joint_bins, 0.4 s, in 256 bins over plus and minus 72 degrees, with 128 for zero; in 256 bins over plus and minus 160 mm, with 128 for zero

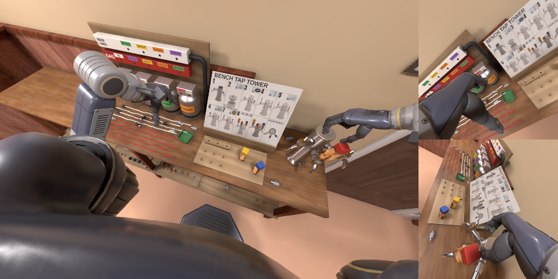R joints 68 94 -91 79 123 -66 -55, 513 -310 1090, 0 0 -100, 51 86 0, 43, tips 13 20 124, 24 78 125, 6 78 125, -10 40 66, -21 39 60. L joints 74 58 -50 130 60 -108 27, 383 295 1130, 0 0 -100, -100 0 0, 96, tips 15 12 123, 21 -106 124, 4 -106 125, -13 -107 122, -28 -104 102. Torso joints 659. Base. Camera 100 24 1506, 50 18 -85, 33 -94 0

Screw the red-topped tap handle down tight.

133 126 130 127 128 124 123 132 129 125 128 128 128 128 128 128 128 128 128 128 128 128 128 128 128 128 128 128 128 128 255 128 128 128 128 128 128 128 128 128 128 128 128 128 128 128 128 128 128 128
